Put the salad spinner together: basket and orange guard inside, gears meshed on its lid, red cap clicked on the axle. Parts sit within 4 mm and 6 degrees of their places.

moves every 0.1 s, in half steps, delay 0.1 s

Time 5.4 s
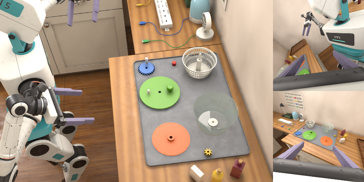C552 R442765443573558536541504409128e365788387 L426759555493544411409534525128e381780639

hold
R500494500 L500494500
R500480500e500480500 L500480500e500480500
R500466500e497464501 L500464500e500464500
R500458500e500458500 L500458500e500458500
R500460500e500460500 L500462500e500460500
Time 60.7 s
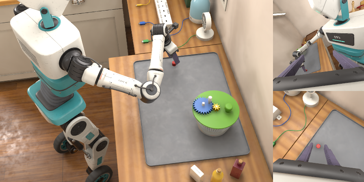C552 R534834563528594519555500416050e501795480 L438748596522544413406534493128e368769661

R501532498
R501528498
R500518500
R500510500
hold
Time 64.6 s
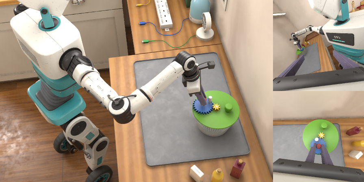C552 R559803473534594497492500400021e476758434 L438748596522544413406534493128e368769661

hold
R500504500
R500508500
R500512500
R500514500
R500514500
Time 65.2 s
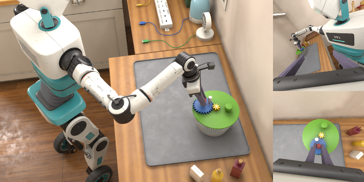C552 R559804473534594497492500400021e476758433 L438748596522544413406534493128e368769661

R500516500
R500516500
R500516500
R500514500
R500520500
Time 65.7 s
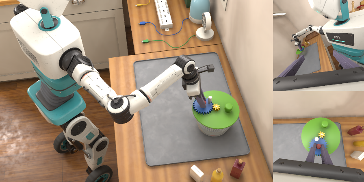C552 R560808473534594497492500400021e475757433 L438748596522544413406534493128e368769661

R500522500
hold
hold
R500512500
R500504500499500504519
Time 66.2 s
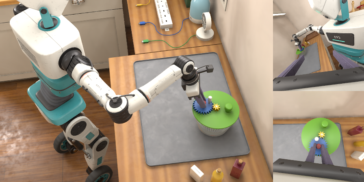C552 R559808473535593497492500400021e474756433 L438748597523544413406534493128e368769661

R500502500
hold
hold
R497496501
R495482503
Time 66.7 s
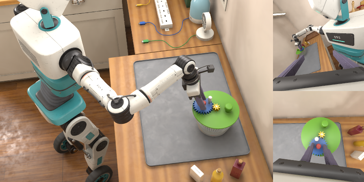C552 R559809472534594497492500400040e475757433 L438748596522544413406534493128e368769661

R487466502
R462454507501500498500e477486486
R435444513499502496540
R415448515500504494500
R405458515500504494500
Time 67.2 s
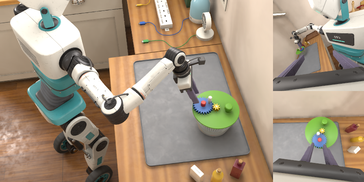C552 R549797475537593496491500400040e471754430 L438748596522544413406534493128e368769661

R405466515501504496500
R411470515501504498500
R433478512
R455488509500500500500
R480494504
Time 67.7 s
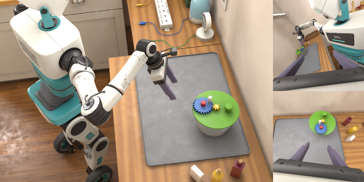C552 R527789478541591495488500401080e455746425 L438748596522544413406534493128e368769661

hold
R500500500
hold
hold
hold
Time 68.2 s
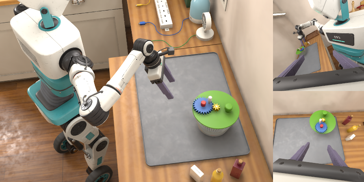C552 R525788478540591495488500401080e453746424 L438748596522544413406534493128e368769661

hold
hold
hold
hold
hold
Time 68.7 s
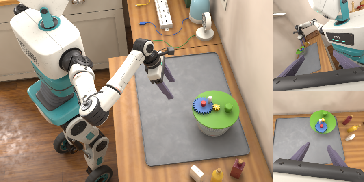C552 R525788478540591495488500401080e453746424 L438748596522544413406534493128e368769661

done
